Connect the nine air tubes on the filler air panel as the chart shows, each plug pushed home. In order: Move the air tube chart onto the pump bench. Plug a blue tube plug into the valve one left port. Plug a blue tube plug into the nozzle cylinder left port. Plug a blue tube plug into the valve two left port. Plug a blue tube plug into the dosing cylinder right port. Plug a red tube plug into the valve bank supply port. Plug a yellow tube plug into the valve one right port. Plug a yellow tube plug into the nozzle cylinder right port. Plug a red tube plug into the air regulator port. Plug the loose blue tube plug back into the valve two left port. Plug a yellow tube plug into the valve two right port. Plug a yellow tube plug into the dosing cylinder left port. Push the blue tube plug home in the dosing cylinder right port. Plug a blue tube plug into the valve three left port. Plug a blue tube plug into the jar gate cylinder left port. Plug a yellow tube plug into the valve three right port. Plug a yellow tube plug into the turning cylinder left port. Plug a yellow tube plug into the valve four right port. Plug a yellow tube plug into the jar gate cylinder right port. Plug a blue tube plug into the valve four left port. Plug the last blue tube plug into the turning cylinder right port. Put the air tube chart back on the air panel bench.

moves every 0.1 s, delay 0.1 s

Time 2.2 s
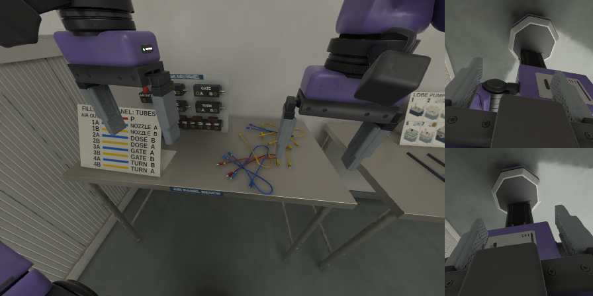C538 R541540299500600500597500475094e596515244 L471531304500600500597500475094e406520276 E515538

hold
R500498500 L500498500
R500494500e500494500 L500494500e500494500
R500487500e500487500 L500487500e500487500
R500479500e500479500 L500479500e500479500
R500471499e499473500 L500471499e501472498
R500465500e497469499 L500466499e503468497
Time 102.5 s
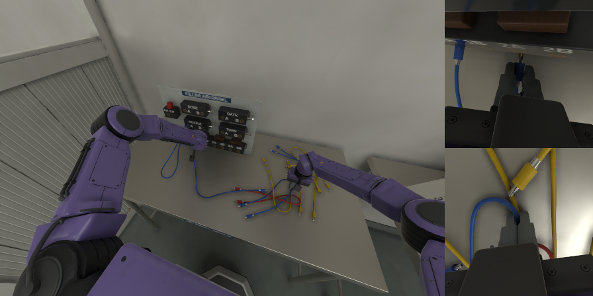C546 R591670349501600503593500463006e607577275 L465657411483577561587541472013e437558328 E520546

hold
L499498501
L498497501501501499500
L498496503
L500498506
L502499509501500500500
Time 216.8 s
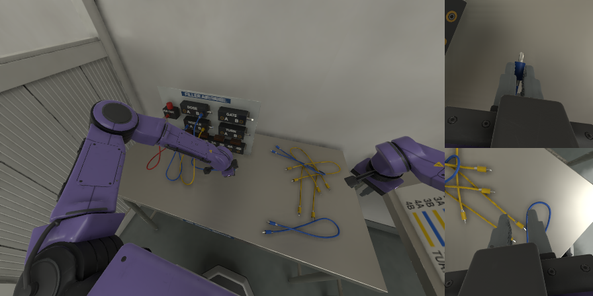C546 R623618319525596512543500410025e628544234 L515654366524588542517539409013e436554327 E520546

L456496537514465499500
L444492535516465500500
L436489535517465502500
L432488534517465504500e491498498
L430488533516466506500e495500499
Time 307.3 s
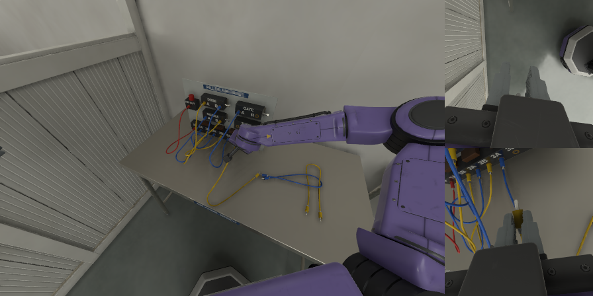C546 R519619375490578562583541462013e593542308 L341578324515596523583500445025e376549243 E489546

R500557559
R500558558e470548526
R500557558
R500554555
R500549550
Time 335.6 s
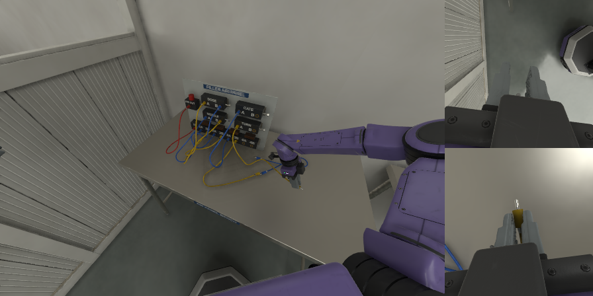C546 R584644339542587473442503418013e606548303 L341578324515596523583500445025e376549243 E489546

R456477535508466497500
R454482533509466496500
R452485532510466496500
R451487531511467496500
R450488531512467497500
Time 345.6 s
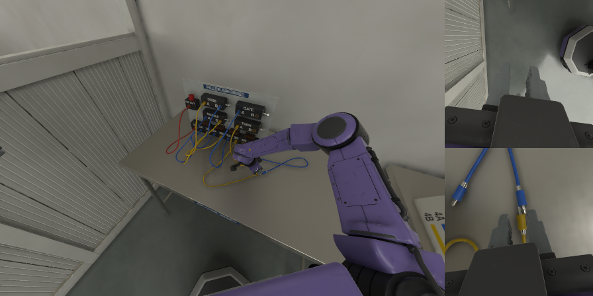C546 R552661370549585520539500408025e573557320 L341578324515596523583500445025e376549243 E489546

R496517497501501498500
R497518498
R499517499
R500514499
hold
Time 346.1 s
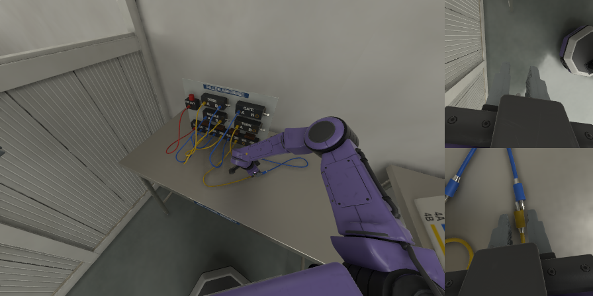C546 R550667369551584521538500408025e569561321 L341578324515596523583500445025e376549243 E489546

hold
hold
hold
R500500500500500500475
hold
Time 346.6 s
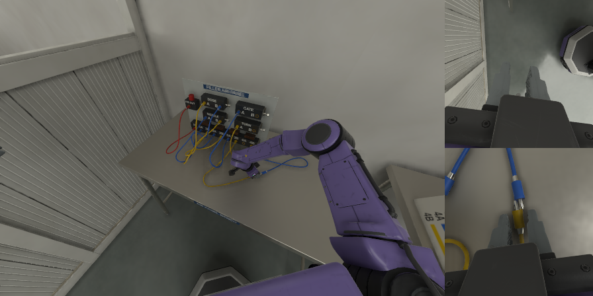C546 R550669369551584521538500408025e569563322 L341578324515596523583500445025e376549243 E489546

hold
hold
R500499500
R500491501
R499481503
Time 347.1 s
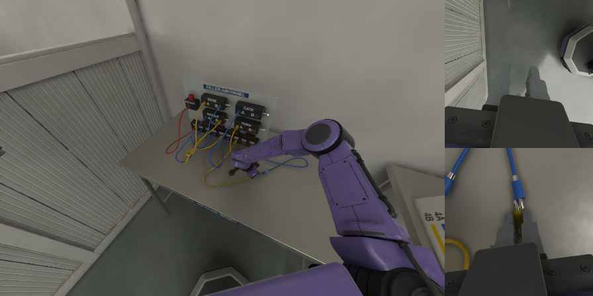C546 R550669369551584521538500408013e569563322 L341578324515596523583500445025e376549243 E489546

R498465506500498500500
R496451509500496500500
R492437512500490500500
R489428515500485500500
R486424516499481500500
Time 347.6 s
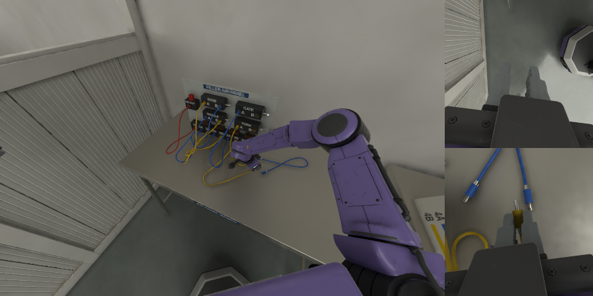C546 R549654372549584524543500410013e571554319 L341578324515596523583500445025e376549243 E489546

R484422517499478500500
R483421518499476500500
R482421518500476500500
R482421518500475501500
R482421518500475500500
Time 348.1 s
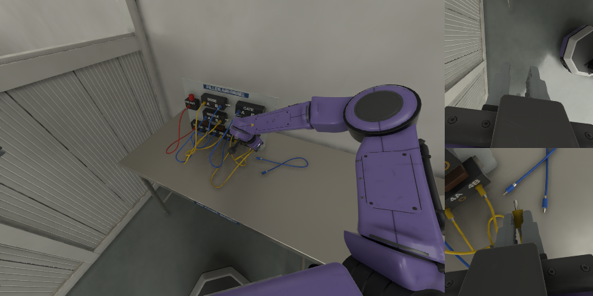C546 R543625378540584536567500426013e576538312 L341578324515596523583500445025e376549243 E489546

R482421518499475501500
R484424520499476500500
R491441530499479500500
R501464541500482500500
R510494547500488500500
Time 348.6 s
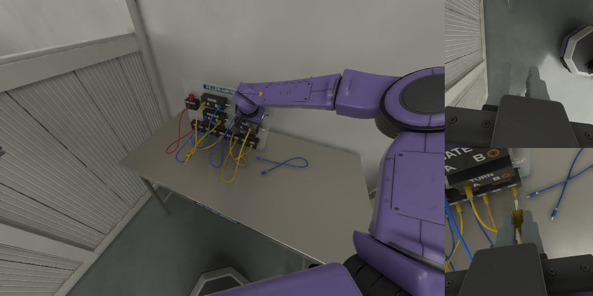C546 R537597387527585546587499450013e580529305 L341578324515596523583500445025e376549243 E489546

R516516547
R516527539
R514526528
R508518517
hold
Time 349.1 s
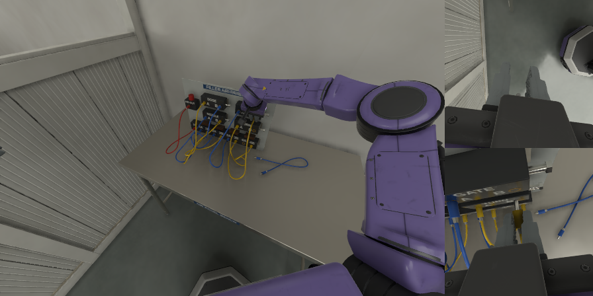C546 R541602401523585547590499457013e578536310 L341578324515596523583500445025e376549243 E489546

R502504502
hold
R501501500
hold
hold
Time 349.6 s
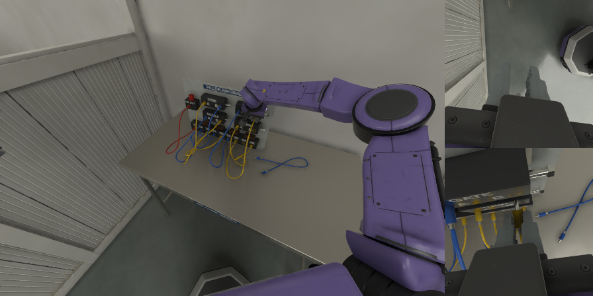C546 R542604403523585548590500457013e578537311 L341578324515596523583500445025e376549243 E489546

hold
hold
hold
R501500502501500500500
R502500504
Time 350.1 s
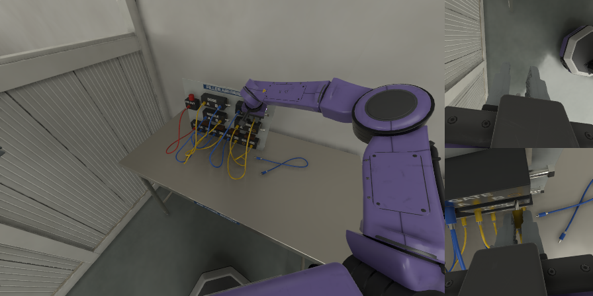C546 R542604403523585548590500457013e578537311 L341578324515596523583500445025e376549243 E489546

R503500507
R504500508
R504500509
R505500510
R505500511501500500500
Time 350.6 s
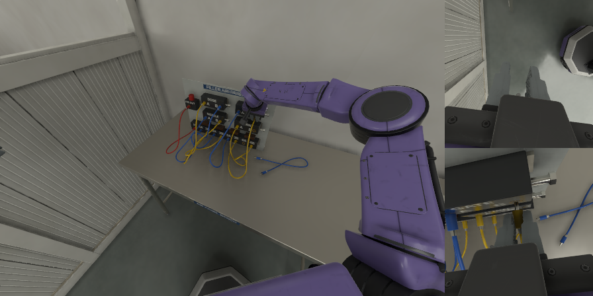C546 R543604405523584548590500457013e578538312 L341578324515596523583500445025e376549243 E489546

R506500513
R507500514
R507500515
R508500515
R507501515
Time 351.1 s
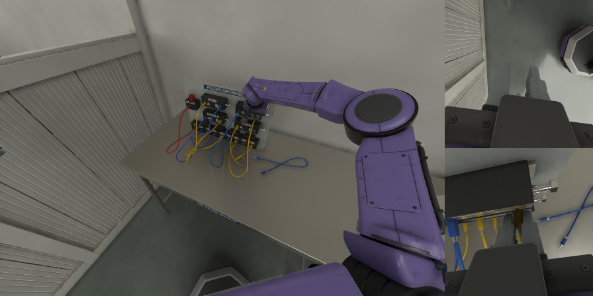C546 R545604409523585548590500457013e577540314 L341578324515596523583500445025e377549244 E489546

hold
R506501512
R504501507
R501501502
R501501501
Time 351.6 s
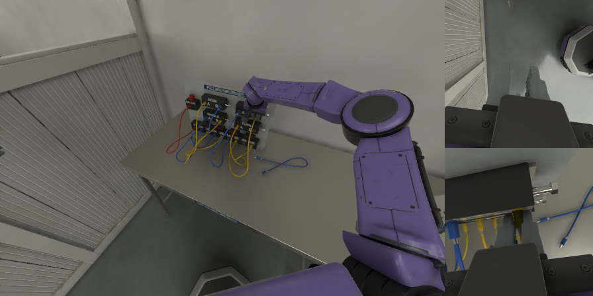C546 R545604409522585547590500457013e577541315 L341578324515596523583500445025e377549244 E489546

hold
hold
hold
hold
hold
R501500501500500500512
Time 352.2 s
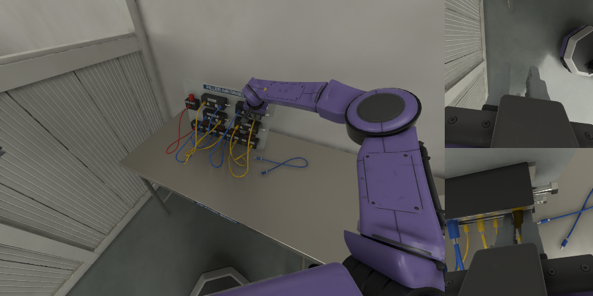C546 R544604408523584549590500457013e577540313 L341578324515596523583500445025e377549243 E489546

hold
hold
hold
R497489490501500500500
R491471475502499502500
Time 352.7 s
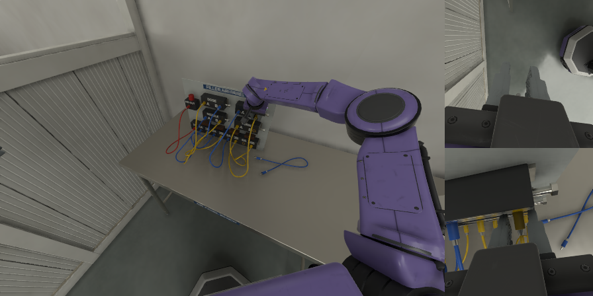C546 R544604408523584549590500457025e577540313 L341578324515596523583500445025e376549243 E489546

R493459462506499507500
R501458456512499516500
R512467457518500524500
R521477461522500530500
R525491467524499533500
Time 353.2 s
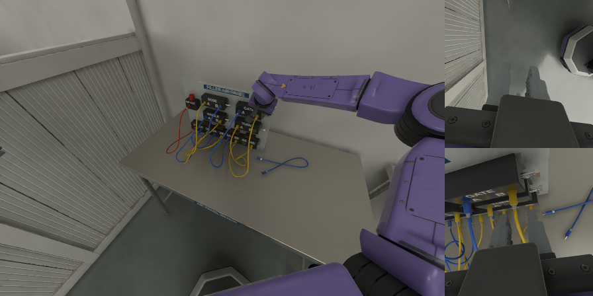C546 R545591395510580560589519459025e591532303 L341578324515596523583500445025e377549244 E489546

R525505473525497534500
R520524482524495530500
R514544492521493524500
R508561501517490517500
R504572507513488511500
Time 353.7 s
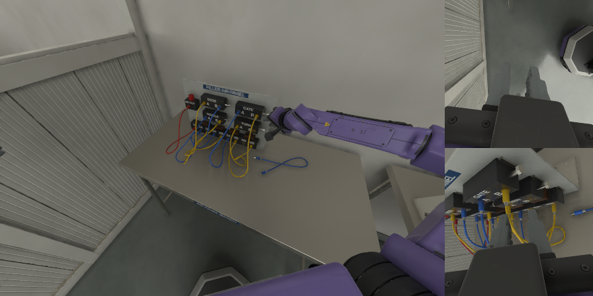C546 R553596388480556580575562476025e621550286 L341578324515596523583500445025e376549244 E489546

R499577504510483506500
R493580496506477501500
R487577483502469496500
R480570470498463492500
R477560462497458488500
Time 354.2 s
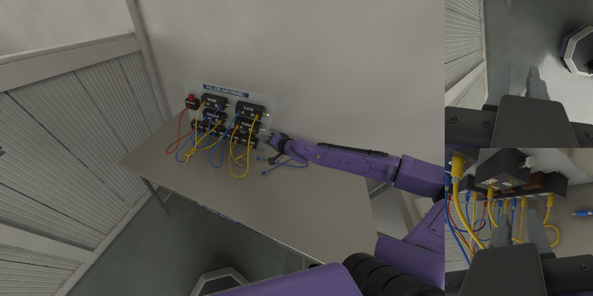C546 R551624387456547577574567502025e626565286 L341578324515596523583500445025e376549243 E489546

R478551460496456485500
R483543467497456482500
R491536478499457479500
R500530493502458477500
R509524509504460476500
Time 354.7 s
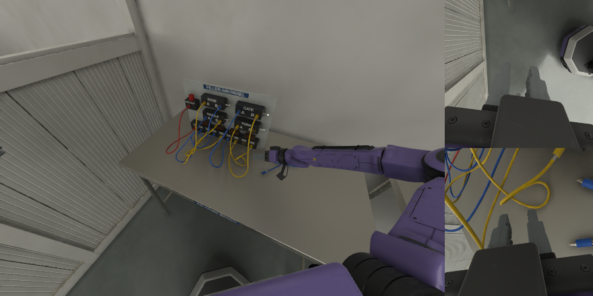C546 R544642375433560544575552542025e619558294 L341578324515596523583500445025e376549243 E489546

R517519523507461475500
R522514535510463475500
R525511542513464476500
R527510546515465477500
R526514544515468480500
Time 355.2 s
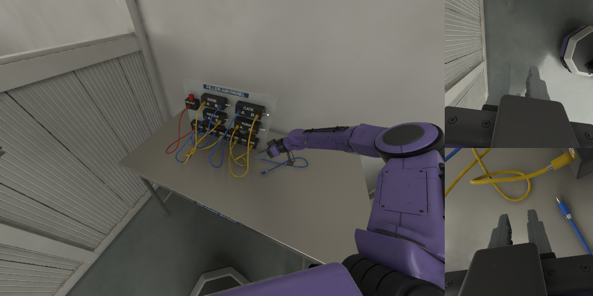C546 R551649385440577520556523580025e603555308 L341578324515596523583500445025e376549243 E489546

R523524539514473483500
R517531529511480488500
R510533518508488493500
R505527509
R502517503
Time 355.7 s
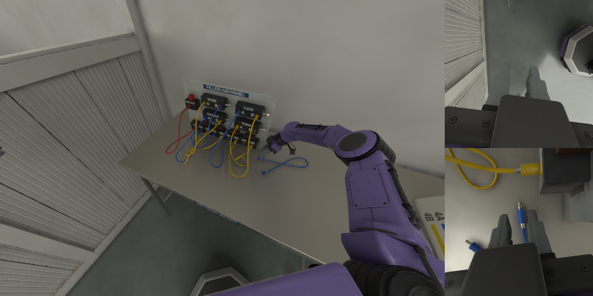C546 R558658397449585515531502595025e591567316 L341578324515596523583500445025e376549243 E489546

hold
R500503500
hold
hold
hold
R499505499500502499500
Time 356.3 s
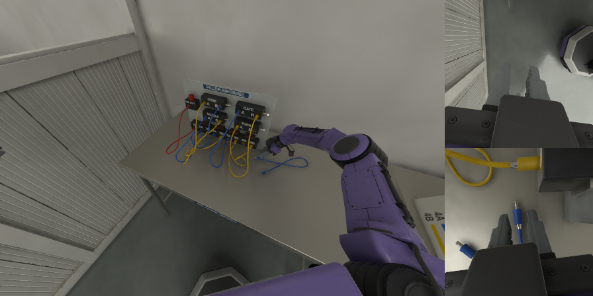C546 R558661398449585516530500595025e590571317 L341578324515596523583500445025e376549243 E489546

R497510498500503499500
R496515498499504498500
R497518498
R498518499
R499517499
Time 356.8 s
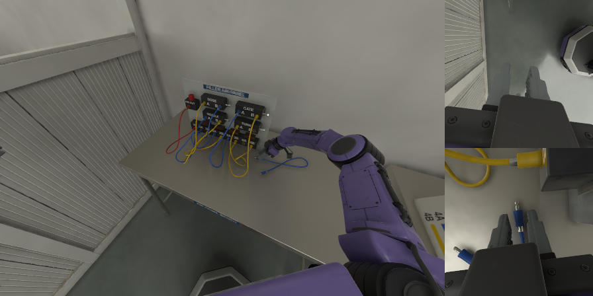C546 R557665397451586517533500594025e589572318 L341578324515596523583500445025e376549243 E489546

R500512500
hold
hold
hold
hold
R500500500500501500475
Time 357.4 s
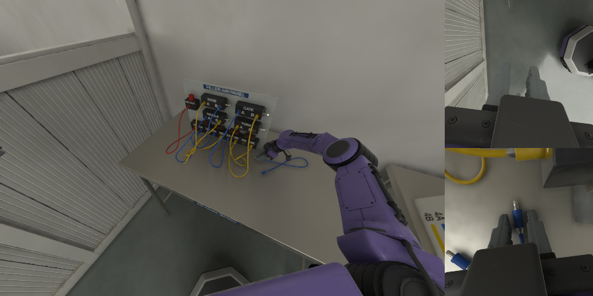C546 R557669397452586517534500594025e588575318 L341578324515596523583500445025e376549243 E489546

hold
hold
hold
R500495499
R501486499
R508477496500499500500
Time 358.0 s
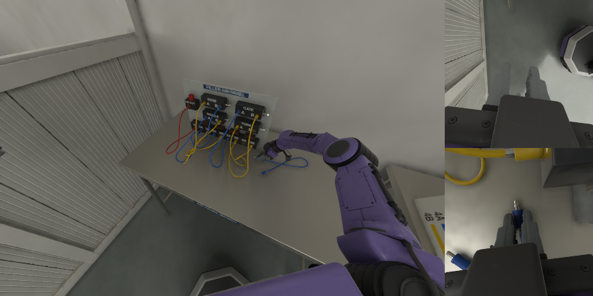C546 R557669397452586517534500594013e588575318 L341578324515596523583500445025e376549243 E489546

R520471490500498500500
R535472483500497500500
R547478477500496501500
R556486473500495501500
R560491472500495501500
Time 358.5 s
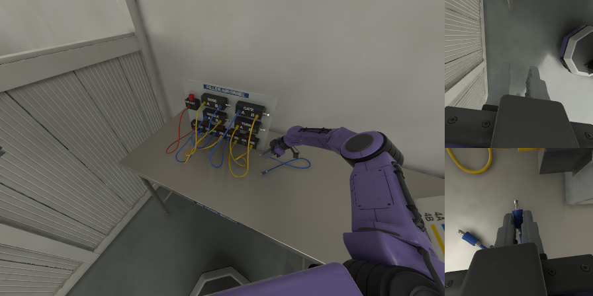C546 R565660394452586517532500595013e596566314 L341578324515596523583500445025e377549243 E489546

R561493471500495501500
R561493470500495501500
R553491468499499501500
R539490464498507501500
R515489462497516502500e530473462
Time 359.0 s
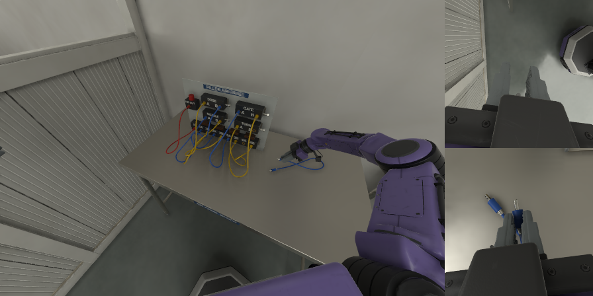C546 R587656383449585514527500596013e610564305 L341578324515596523583500445025e376549243 E489546

R489488463496525503500
R469488465495530504500
R457487466495533505500
R454487467495534505500
R454487467496535505500
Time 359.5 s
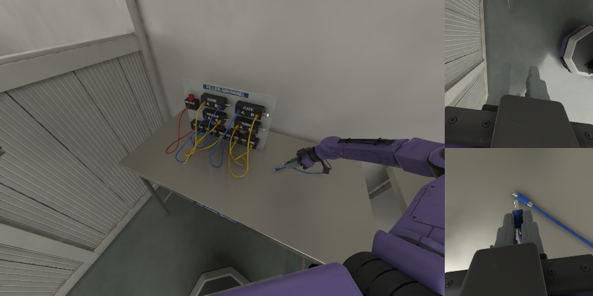C546 R585652370452584525554505584013e618552292 L341578324515596523583500445025e376549243 E489546

R456487467496535506500
R456488466497536506500
R456488467497535506500
R456488469497535506500
R457489478497534508500
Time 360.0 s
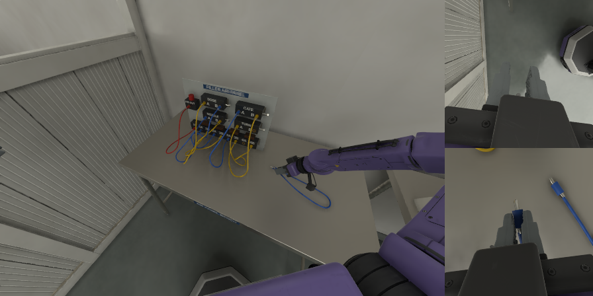C546 R568647358461583541585514552013e612536288 L341578324515596523583500445025e376549243 E489546

R457491492497534510500
R461495512497529512500
R466499533497523514500
R473502551497516515500
R478504561498511515500
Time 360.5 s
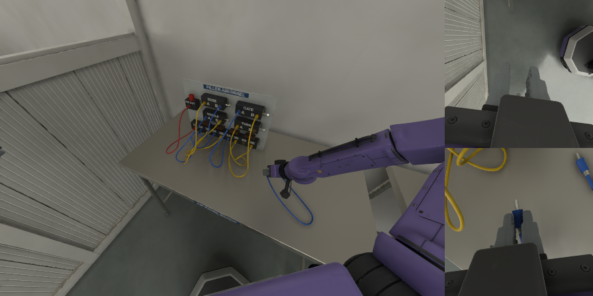C546 R553644356471581552596526513013e603531294 L341578324515596523583500445025e377549243 E489546

R482504566499508515500
R484504567499506515500
R485504567500506515500
R485504567500506515500
R484506566501507514500
